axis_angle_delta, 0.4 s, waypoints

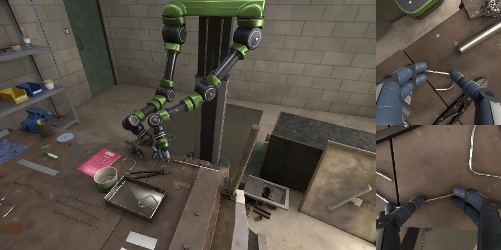R 576 -227 859, 5 0 -100, 16 -99 1, 51, tips 0 -35 146, 12 34 146, -12 33 146. L 568 -117 865, -4 2 -100, 61 79 -1, 39, tips 0 29 145, 12 -27 146, -12 -28 147. Camera 1288 271 1628, -79 -27 -55, -32 95 0

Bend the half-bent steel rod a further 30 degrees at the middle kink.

right position: 0.0 0.0 0.0; gripper: 5.1; thumb: 0.0 -0.1 0.0; index: 0.0 0.0 0.0; middle: 0.0 0.1 0.0
left position: -0.2 0.2 -0.1; rotation: 0.22 -0.17 0.96 0.9; gripper: 4.0; thumb: 0.0 0.0 0.0; index: 0.0 0.0 0.0; middle: 0.0 0.0 0.0
